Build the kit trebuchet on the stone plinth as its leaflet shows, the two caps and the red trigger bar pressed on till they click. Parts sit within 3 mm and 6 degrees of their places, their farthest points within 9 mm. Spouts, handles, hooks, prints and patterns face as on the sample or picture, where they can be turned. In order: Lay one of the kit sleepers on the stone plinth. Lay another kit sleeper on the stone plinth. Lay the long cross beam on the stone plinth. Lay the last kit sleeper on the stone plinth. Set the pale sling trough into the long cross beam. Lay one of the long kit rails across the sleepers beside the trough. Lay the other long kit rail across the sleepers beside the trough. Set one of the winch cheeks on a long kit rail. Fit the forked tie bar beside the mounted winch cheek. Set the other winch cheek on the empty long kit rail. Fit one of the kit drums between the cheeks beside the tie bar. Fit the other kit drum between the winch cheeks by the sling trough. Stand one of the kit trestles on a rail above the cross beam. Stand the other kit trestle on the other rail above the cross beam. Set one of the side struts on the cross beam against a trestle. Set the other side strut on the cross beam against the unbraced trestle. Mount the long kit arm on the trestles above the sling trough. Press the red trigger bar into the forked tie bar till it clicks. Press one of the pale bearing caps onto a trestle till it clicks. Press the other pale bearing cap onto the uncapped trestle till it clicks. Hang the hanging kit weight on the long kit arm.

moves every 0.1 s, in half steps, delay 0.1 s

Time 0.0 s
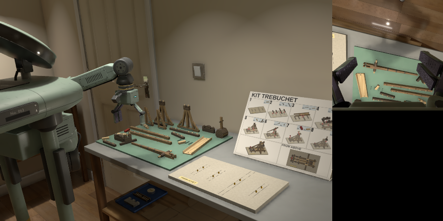C516 R452602585500600500416500554120e367571594

hold
B503501498
B512504494
B524509487
B536514481
B546517476
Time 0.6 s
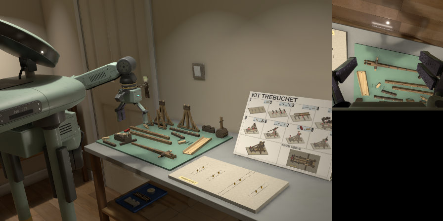C516 R457602592500600500418500557120e373571603

B555519472
B559521469
B561521468
B562522467
B559521468
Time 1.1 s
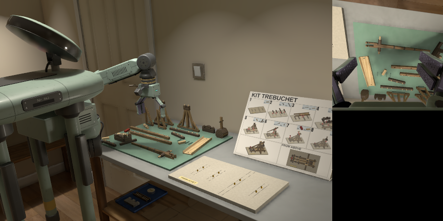C516 R479602613500600500424500566120e397571634

B553519472
B546516476
B535512481
B525509486
B513505493
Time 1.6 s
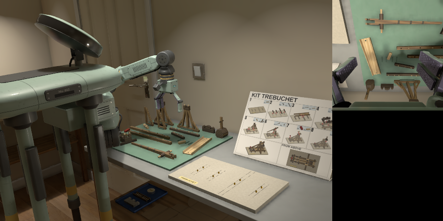C516 R496602625500600500430500571120e414571651

hold
hold
hold
hold
hold
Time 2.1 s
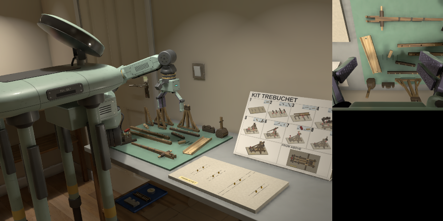C516 R497602626500600500430500572120e416571654

hold
R498490474496500503500
R495480448494500508500
R492470427490498511500
R492466415487498512500
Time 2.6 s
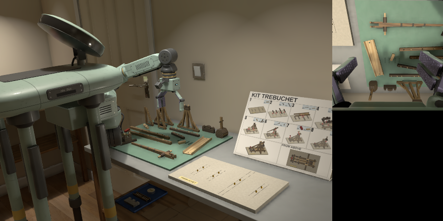C516 R496599619497600497430500572120e418569654

R492470428490498511500
R493478447492500507500e518474487
R496490473495500504500
hold
hold
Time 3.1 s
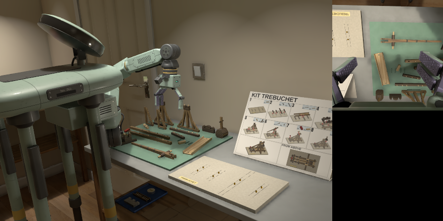C516 R495593605490599491429499571120e425561650

hold
R480502521498496499500
R458506544498492499500
R433510569500488500500e417540509
R419510584500486500500e400546503
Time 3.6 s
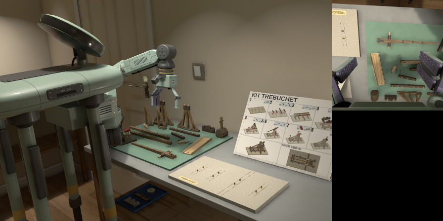C516 R487595614491599489426500567120e414567652

R412512590500484500500e383530483
R408512592500484500500e372504457
R408512592501484503500e381498446
R410512593501484503500e396496440
R410512593501484503500e410494439
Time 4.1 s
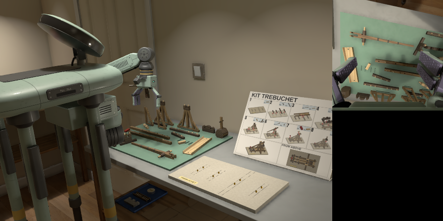C516 R463598638493599487417501555120e384571642

R409510591502484501500e423494440
R413510588502484501500e440494447
R422512582502486501500e455490452
R441508562502490501500e472492468
R460504543502492501500e486498484
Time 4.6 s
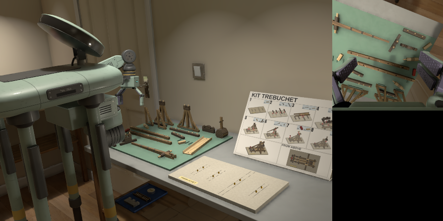C516 R442600658495599486410501544120e369570629

R477502522
R494502508
hold
hold
R500500500499500502460
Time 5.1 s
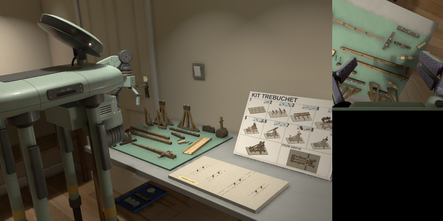C516 R439601661495599487409501542120e368571629

R500500500500500500460
R500500500500500500460
R500500500500500500460
R500500500500500500460
R500500500500500500460
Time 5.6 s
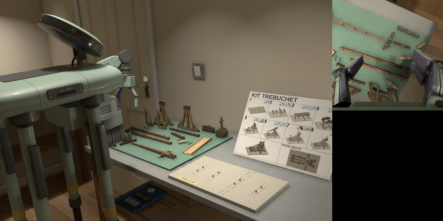C516 R439601661494599487409501542091e368571629

R500500500500500500460
R500500500500500500460
R500500500500500500460
R500500500500500500465
hold
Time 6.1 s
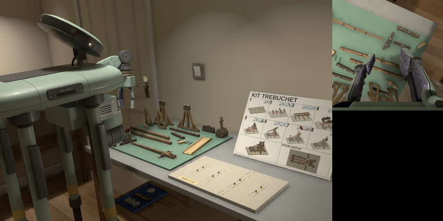C516 R439601661494599487409501542045e368571629

hold
hold
hold
R504502500500498500500
R522512500502490501500
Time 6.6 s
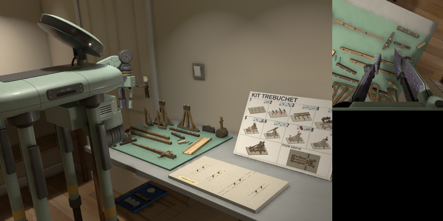C516 R439601661495599487409501542028e368571629

R547526501503480499500
R574542504505466498500e531502532
R591552506507456499500e543510544
R603558505507452499500e552506547
R603556505507452499500e556494540
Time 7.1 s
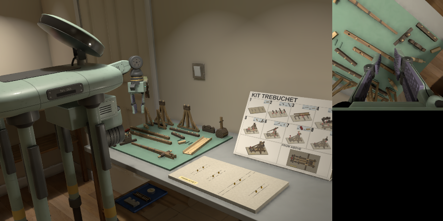C516 R459612662498599490401499512028e378571638

R600554506508452497500e561504544
R603556505508452497500e569518551
R605560506507452499500e577530555
R603558505506452501500e584532552
R596552506506454501500e581518539
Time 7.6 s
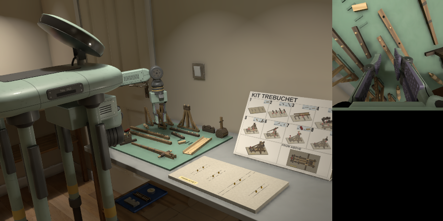C516 R483626664500600495404499473028e393573648

R585548505506458501500
R567538505506468501500
R548526502504478500500
R523512503503488499500
hold
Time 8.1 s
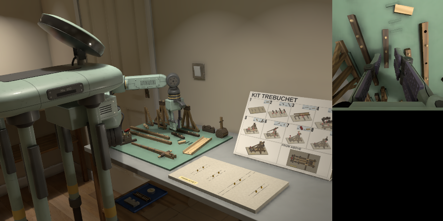C516 R501636665499600499416499446028e411575655

hold
hold
R501512498501500498500
R503524499
R503534499
